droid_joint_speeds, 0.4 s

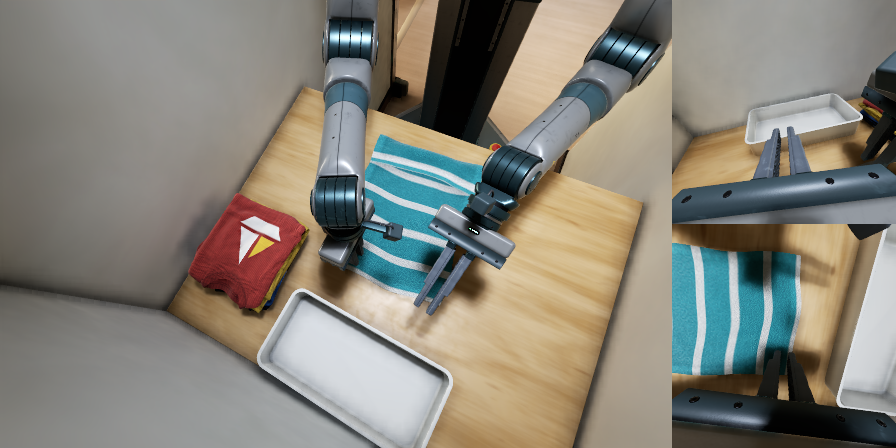R joints 26 0 -16 78 8 -99 -65, 630 -129 72, 6 4 -100, 99 -15 5, 13. L joints 10 4 -27 95 -8 -39 17, 696 29 162, 86 -27 -43, -30 -96 0, 13. Torso joints 920. Camera 789 -23 812, -27 -21 -94, -31 94 -12

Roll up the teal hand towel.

[0.00, 0.00, 0.00, 0.00, 0.00, 0.00, 0.00, 0.90, 0.25, -0.05, 0.02, -0.27, 0.34, -0.63, -1.07, 0.90, -0.001]
